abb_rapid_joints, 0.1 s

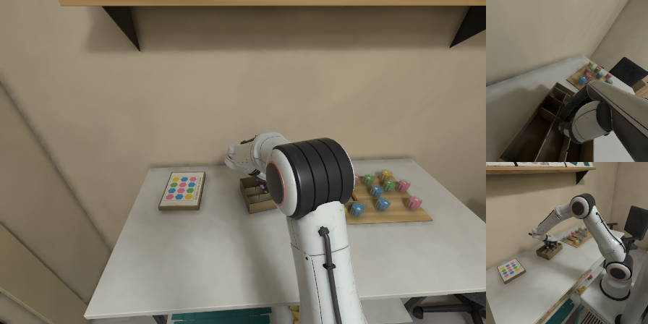R joints -14 29 97 -68 68 103, 700 5 44, 16 -2 -99, 24 -97 6, 0, tips 21 55 176, 34 75 178, 9 74 177, -14 61 80, -31 60 73. Torso joints 418. Base. Camera 29 153 699, 80 -4 -60, -5 -100 0
MoveAbsJ [-13.8,29.0,96.6,-68.4,67.5,103.4], vmax, fine, tool0;
g_MoveTo 0.0;
Set_thumb [21.4,54.9,176.5];
Set_index [33.6,75.1,177.7];
Set_middle [8.6,73.8,177.3];
Set_ring [-14.3,60.9,79.6];
Set_little [-31.2,59.7,72.5];
Set_torso [418.3];
Set_base [0.0,0.0,0.0];

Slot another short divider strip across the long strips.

MoveAbsJ [-13.7,28.8,96.6,-68.4,67.6,103.2], vmax, fine, tool0;
Set_thumb [21.4,54.4,176.5];
Set_index [33.6,76.0,177.8];
Set_middle [8.6,74.9,177.4];
Set_ring [-14.8,60.6,79.7];
Set_little [-30.6,59.6,72.6];
Set_base [-0.2,-0.2,0.0];
